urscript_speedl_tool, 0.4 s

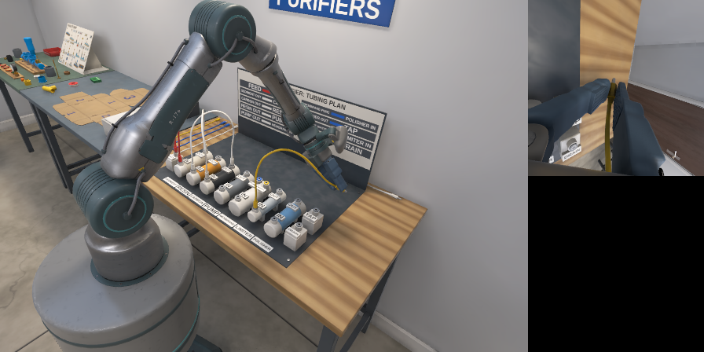R 262 580 785, 58 74 -33, 46 -63 -62, 11. Base. Camera 727, 2 57 82, 100 -4 0

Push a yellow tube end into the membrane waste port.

speedl(in_tool([-0.035, -0.095, -0.206, 0.09, -0.31, -1.04]), a=5)
rq_move(255)
set_base([0.000, 0.000, 0.000])
